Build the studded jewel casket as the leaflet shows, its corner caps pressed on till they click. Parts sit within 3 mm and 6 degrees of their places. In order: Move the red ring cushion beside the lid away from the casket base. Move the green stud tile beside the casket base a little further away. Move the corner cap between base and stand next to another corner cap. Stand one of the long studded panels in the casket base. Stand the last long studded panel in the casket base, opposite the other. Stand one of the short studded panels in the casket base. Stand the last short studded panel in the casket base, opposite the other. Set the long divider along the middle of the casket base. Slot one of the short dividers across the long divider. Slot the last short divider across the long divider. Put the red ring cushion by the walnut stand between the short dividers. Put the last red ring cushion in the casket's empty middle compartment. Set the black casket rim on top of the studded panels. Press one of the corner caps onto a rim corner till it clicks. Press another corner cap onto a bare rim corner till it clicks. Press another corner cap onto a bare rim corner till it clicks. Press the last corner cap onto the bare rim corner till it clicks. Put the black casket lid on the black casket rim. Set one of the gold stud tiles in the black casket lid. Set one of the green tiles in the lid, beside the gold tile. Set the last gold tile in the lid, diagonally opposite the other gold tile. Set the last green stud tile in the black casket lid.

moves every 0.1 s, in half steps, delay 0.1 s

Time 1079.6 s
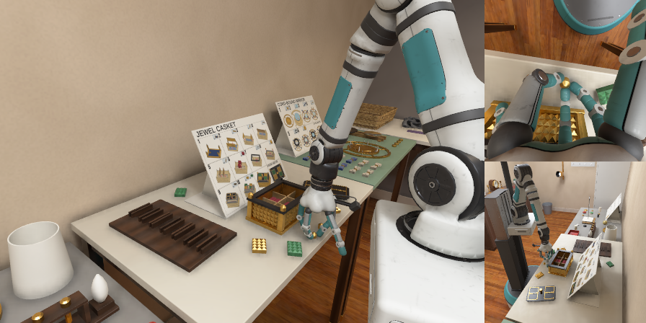C520 R556627440500600500401500487013t500484646i611464630m508511647r492511646l388464630e572471402

Rt500517490i494502505r509488492l506502505
Rt500514492i494502505m492489492r507491493l506502505
Ri494502505l506502505
Ri494502504l506502504
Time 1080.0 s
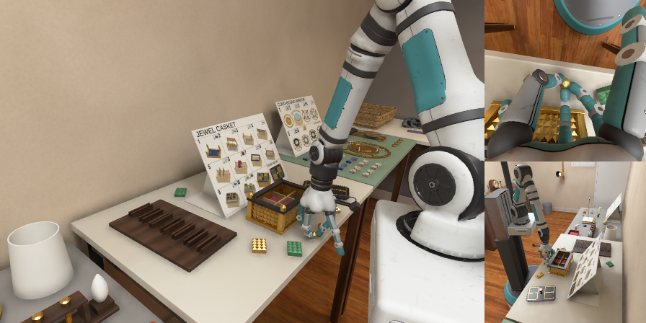C520 R556627440500600500401500488012t500485646i605466636m508511647r492511646l395466636e572471402

Ri494502504r507491494l506502504
Ri494502504l507502504
R500490500i493502504l507502504
R500478500i493502504m493488493l507502504
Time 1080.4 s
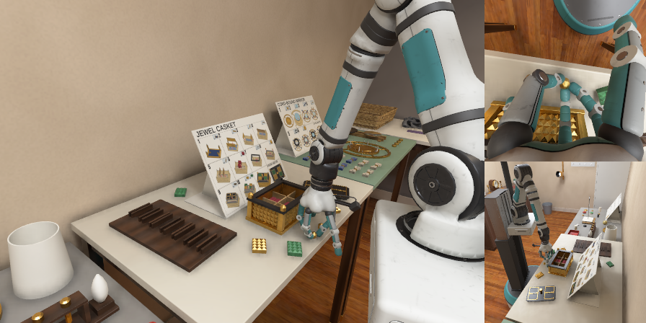C520 R556627440500600500401500488012t500485646i597468641m508511647r491511646l403469641e572471402

R503454506500504500500l507502504
R506428519500512500500i496502502
R507418545500526500500m492487491r508490493
R511426576500544500500i498501501
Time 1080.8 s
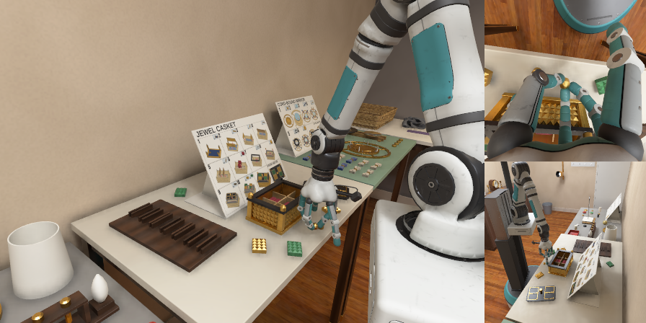C520 R557615443500600500400500494012t500485646i591471644m508511647r492511646l410471645e577466392

R515442602498558499500t500517490m491486490r509488492
R516456616498566499500t500519488m490485489r510487491
R515464613500564500500m490484489
R514468603500560500500r510487490
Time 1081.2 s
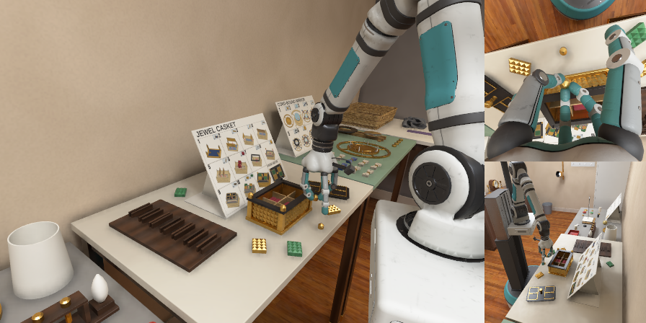C520 R560604465500600499407500536012t500485646i590471645m508511647r492511646l411471645e579468399

R511482579501546498500m490484488
R506504547503526499500
R502512517502512501500
R501506503t500514492i499500500m493488492r507491494
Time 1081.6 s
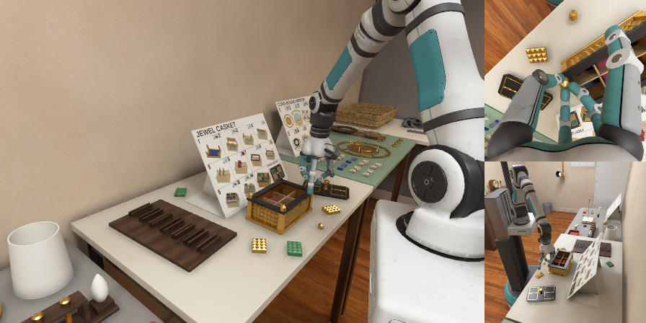C520 R561602480500600500421500561012t500485646i590471645m508511646r492511646l411471645e578472406

Rr507492494
R501498498
hold
hold
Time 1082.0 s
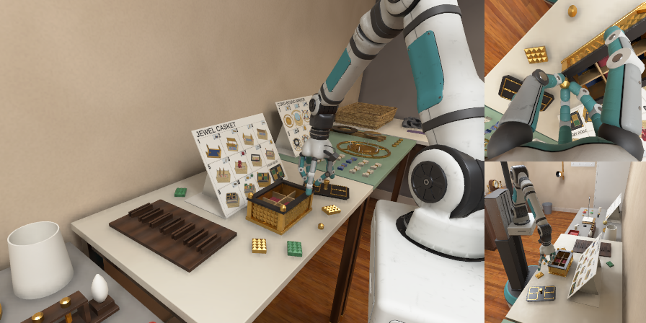C520 R561602480500600500421500562012t500485646i588471645m508511647r492511646l411471645e578472406

hold
R499498497
hold
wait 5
R501502498
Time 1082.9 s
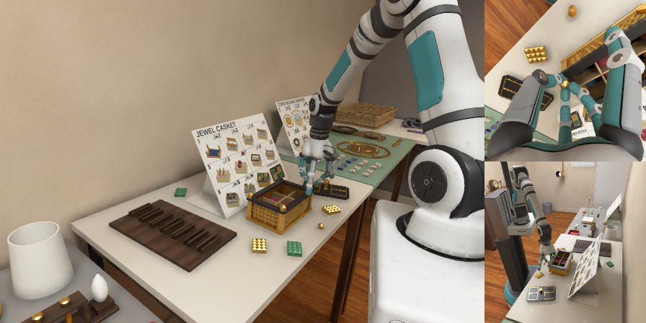C520 R561602480500600500421500562012t500485646i588471645m508511647r492511646l411471645e578472406

R500506500
R500510500
R500512500
R501516498
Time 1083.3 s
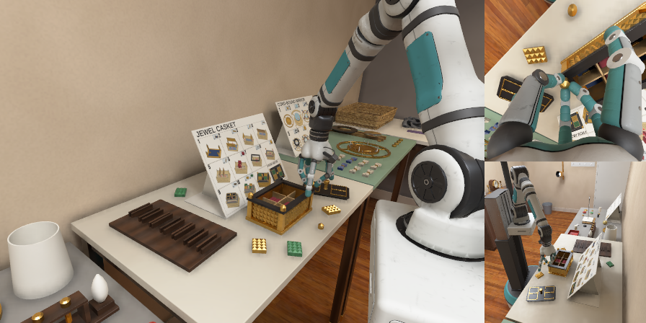C520 R561605480500600500421500562012t500485646i588471645m508511647r492511646l411471645e578473407

R501518498
R501520498
R501518498
R499516497t500516490m491487491r507490493
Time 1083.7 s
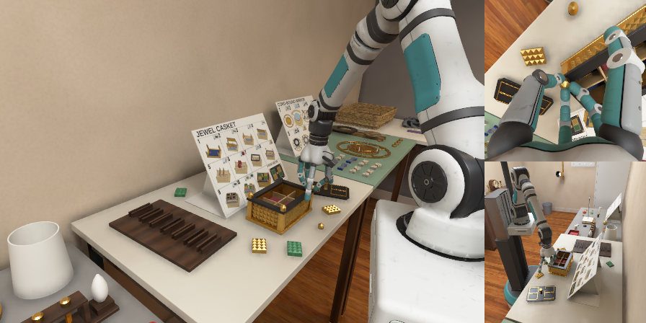C520 R561608480500600500421500562012t500485646i588471645m508510646r492511645l411471645e578474409

R499512497t500518489m490486491r508489493
R501506498t500520487m489486489r510486490
R501500498t500520488
R499494497t500519488m489485489
R499488497
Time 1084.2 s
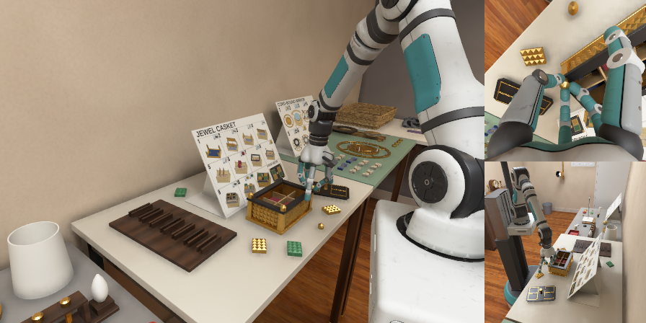C520 R561607480500600500421500562012t500485646i588471645m508510646r492511646l411471645e578474409

R501488498t500517490m491487491r509488492
Rt500519489m490486490r510487490
Rt500520488m489485489r511486489
hold
Rt500515491m492488492r508489492
Rt500505497m497496497r503496497
Rt500499500m500501500r499500500
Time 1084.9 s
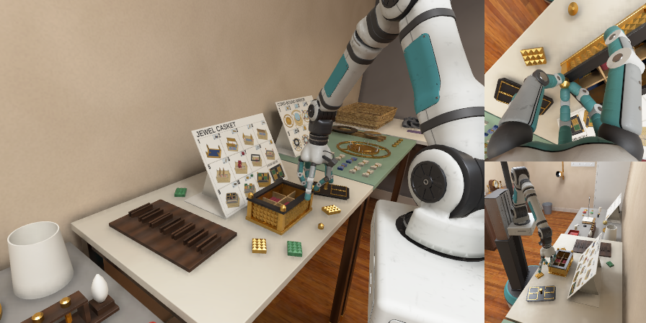C520 R561607480500600500421500562012t500485647i588471645m508511647r492511646l411471645e578474408

Rr499501500
Rm500501500
Rt500500499m501501500r499501500
Rt500497500m502502500r498503500
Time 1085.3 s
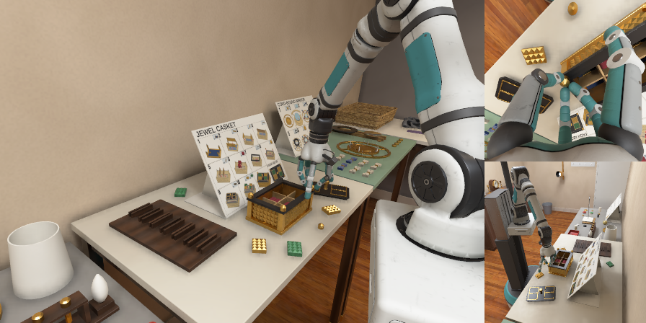C520 R561606480500600500421500562015t500483647i588471645m509512647r491512646l411471645e578473408

Rt500494499i508497496m504505499r497505500l492498496
Rt500495500i513496493m504505500l487496492
Rt500498500i513496492l487496492
Ri513496491l487496491
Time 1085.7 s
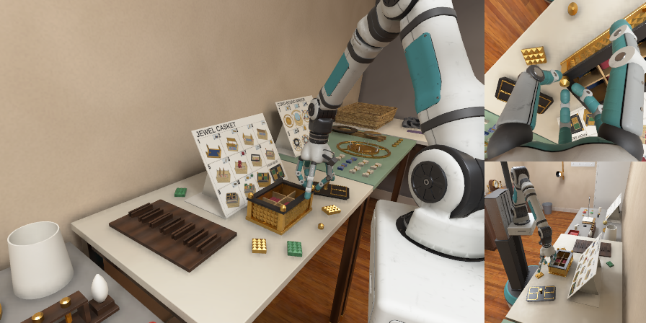C520 R561606480500600500421500562026t500478646i599468639m512517646r488516646l400468639e578473408

Ri511496492l489496491
Ri508497494l491497493
Ri505498495
Ri503499497
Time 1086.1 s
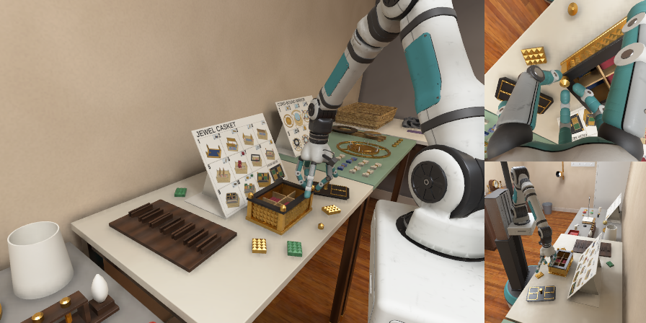C520 R561606480500600500421500562027t500478647i611464631m513518647r488517646l388464630e578473408

R501496498l499500499
R501484498
R502470492t500499500m501501500r499502501
R504468463500496500500
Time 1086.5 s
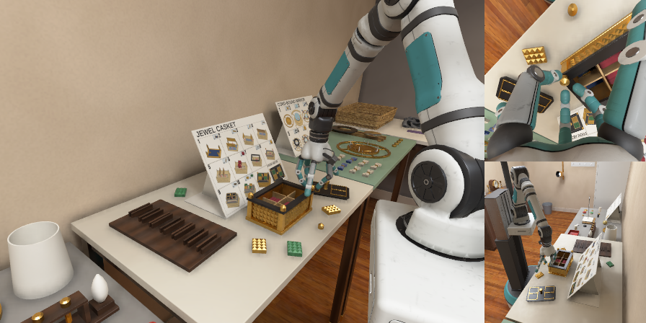C520 R561603480500600500421500562028t500478647i613463629m513518647r488517646l388464629e578472406

R509476430500494500500
R514496400500490500500
R516520388500490500500
R512550406500492500500
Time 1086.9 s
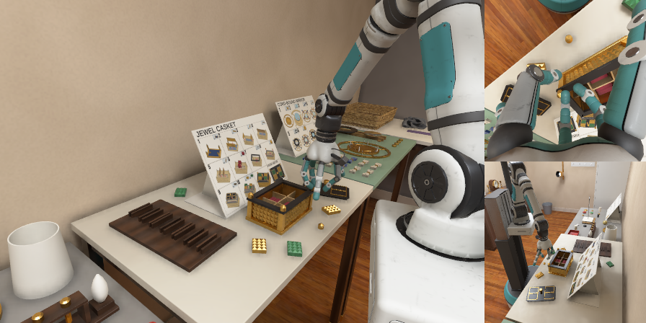C520 R564602461500600500418500557030t500477647i613463629m514519647r487518647l387464629e581466393

R508568440500494500500
R505562471
R503542490
R501520498
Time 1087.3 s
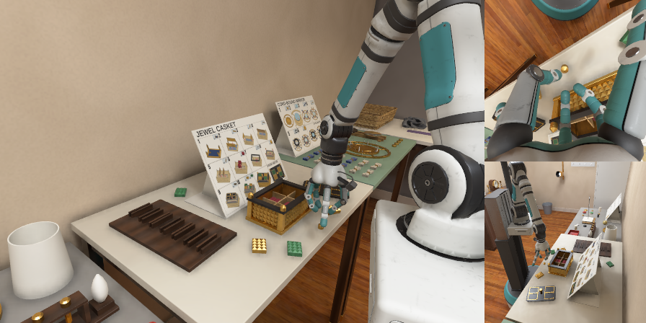C520 R565615453500600500416500555030t500477647i613463629m514519647r487518647l387464629e579468397

hold
hold
hold
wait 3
R501510498
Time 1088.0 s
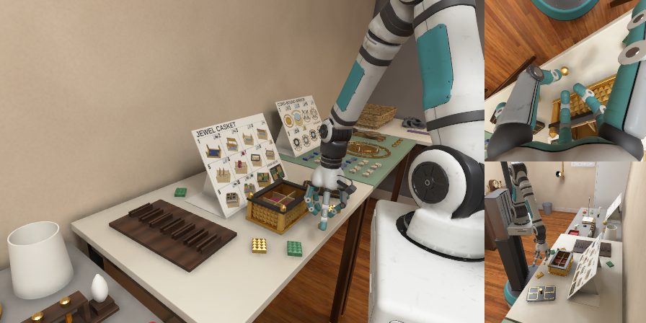C520 R565615453500600500416500555030t500477647i613463629m514519647r487518647l387464629e579468398

R502522501
R502538501
R502548501
R500542500
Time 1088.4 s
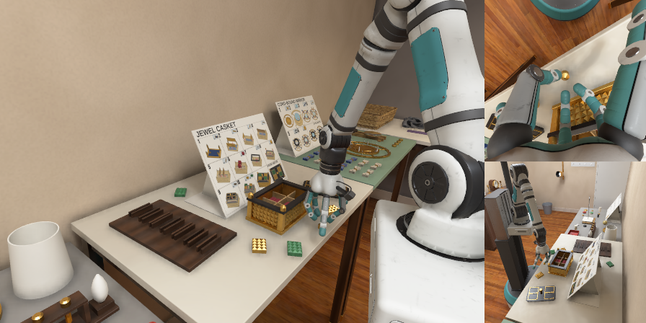C520 R565624453500600500416500555030t500477647i613463629m514519647r487518647l387464629e577472405

R500526500
R501512498
hold
hold
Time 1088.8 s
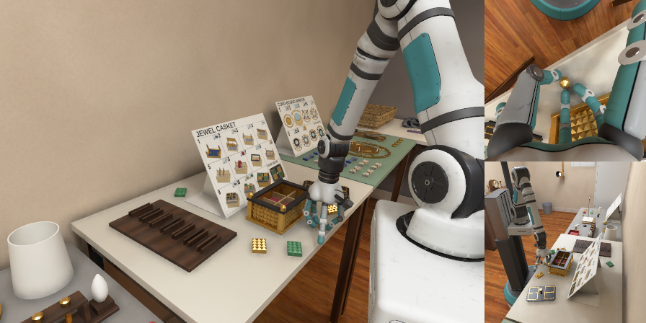C520 R565627453500600500416500555030t500477647i613463629m514519647r487518647l387464629e577474408

hold
Rt500504500m498497500r502496500
Rt500505500m497496500r503495500
Rt500505500m497496500r504495500
Rt500505500m497496500r504495499
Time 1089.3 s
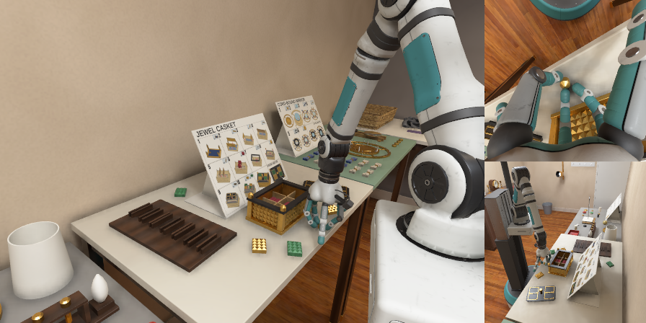C520 R565627453500600500416500555021t500482647i613463629m511515647r489515647l387464629e577474408

Rt500505500m497496500r504495499
Rt500505500m497495500r503495500
Rt500500499m496495500r500499500
Rt500505497i500500501m497496497r503496497
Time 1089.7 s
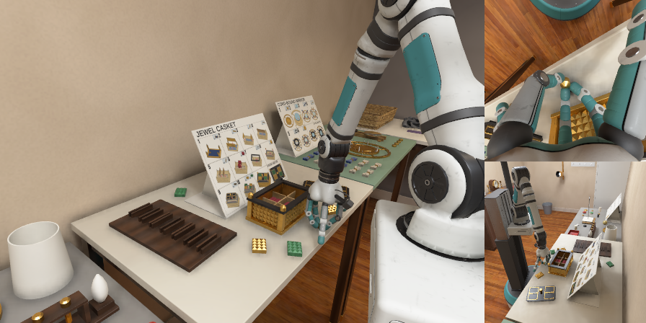C520 R565627453500600500416500555015t500484648i613463629m509512648r491512648l387464629e577473408

Rt500513492i496502504m493491493r507490492l505501504
Rt500517491i494502505m493490492r509489492l506502505
Ri492503507l506502505
Ri494502505l506502505
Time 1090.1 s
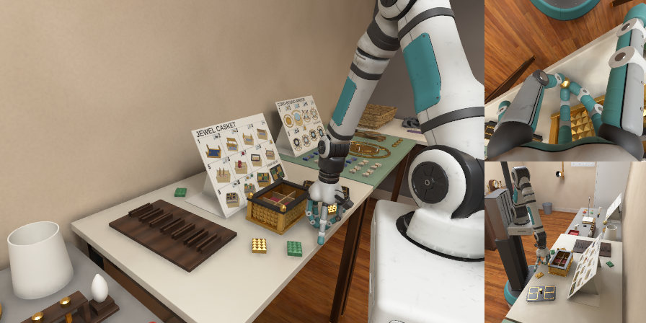C520 R565627453500600500416500555012t500486647i605466636m509511647r492511647l393465633e577474408

Ri496501503l506502505
Rm492490492r507488492l506502504
Ri498500501l506502504
R501490498t500514492l506502504
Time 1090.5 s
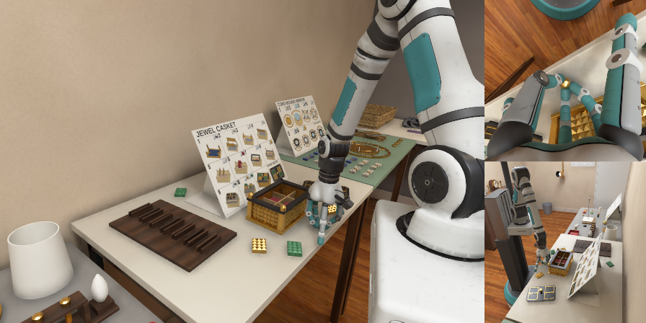C520 R565627453500600500416500555012t500486647i600467640m508512646r492511647l401468639e577474408

R500476500i498501501m493490493l507502504
R498452504i497501502l507502504
R493422512i496502502l506502503
R481408531500502500500i496501502l505502503
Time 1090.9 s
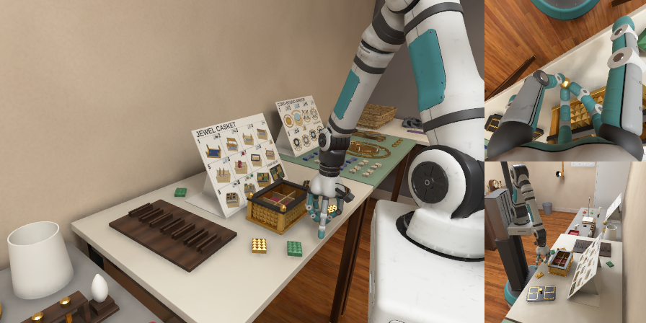C520 R564617454500600500416500555012t500486647i597468642m508511646r492511647l407470643e578469400

R467410557500504500500t500516491m493489493r508488492
R453432581498504499500t500517489i496501502m492488491r509487490
R443456599498506499500t500519487m491487490r510485489l501500500
R437478607500506500500t500520487i496501502m490486490r511485489
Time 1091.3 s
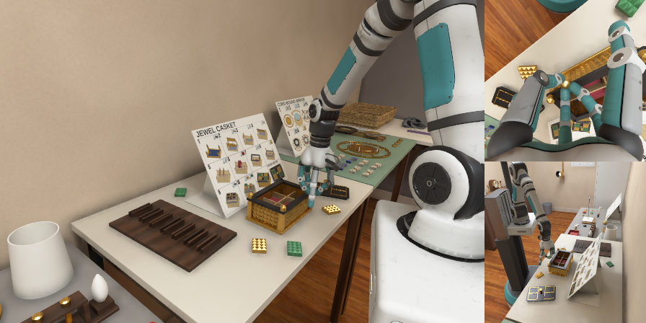C520 R555602470500600500418500557012t500486646i592470644m508511646r492511646l411471645e576469400

R436486609500506500500t500518489i497501501m491487491r510486490
R441490604500506500500t500516490m492489492r509487491
R445490596502506501500t500514491i498501501m493490493r507488492l501500500
R458498573t500516490m492489492r508487491
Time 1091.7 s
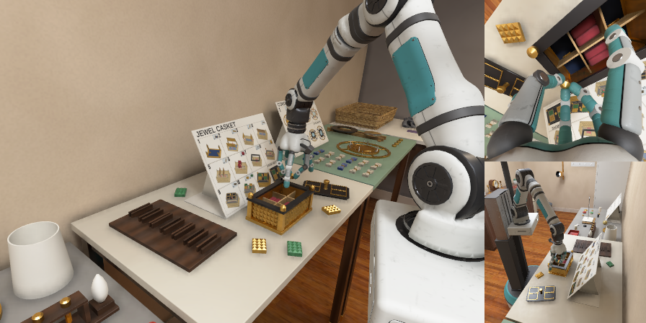C520 R542600492501600499421501561012t500486646i589471645m508511646r492511646l411471645e570479414

R475510541502502501500t500517490m491488492r509486491
R491514516t500519488m490487490r510485489l499500500
R499506502
R501500498
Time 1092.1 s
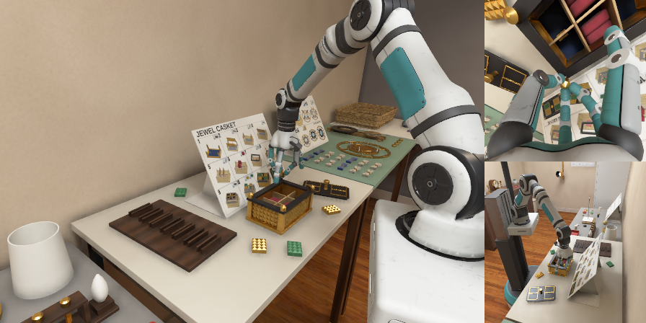C520 R538602498501600500421501562012t500486646i589471646m508511646r492511646l411471645e567484418

R501498498502500501500m491487491
hold
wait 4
R502502496
R501508498
